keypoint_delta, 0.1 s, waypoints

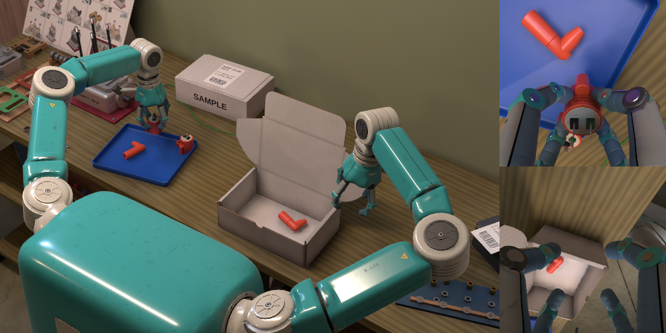R 206 1095 1186, -14 99 9, -85 -8 -52, 60, tips 0 -37 123, 37 0 123, 0 37 123, -37 0 123. L -275 1212 1629, 2 100 0, -69 2 72, 29, tips 0 21 123, 21 0 123, 0 -22 123, -21 0 123. Base. Camera 1296, -1 64 76, 100 1 0

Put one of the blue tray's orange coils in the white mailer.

R500501500496499497503500502t500500500i501500500m500499499r500500500 L503486496511500489487501508t500481491i473500485m500525487r527500485 B500500500
